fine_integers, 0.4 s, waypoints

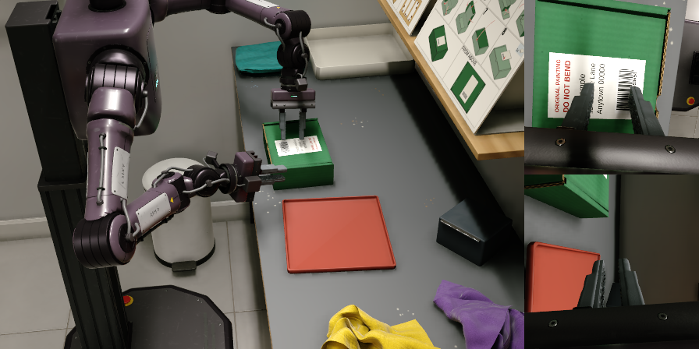R 404 -104 915, 89 38 -26, 24 10 97, 14. L 459 94 896, -7 -34 -94, -100 -2 8, 38. Base. Camera 275 -1461 1870, 5 82 -57, 100 -9 -4
40439,-10372,91473,11398,17295,13262,1427,45880,9422,89581,20357,-19651,2736,3757,0,0,0

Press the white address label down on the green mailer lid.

40396,-13870,92337,11383,17290,13265,5027,43846,16131,93336,20330,-19652,2795,3757,9,-24,1
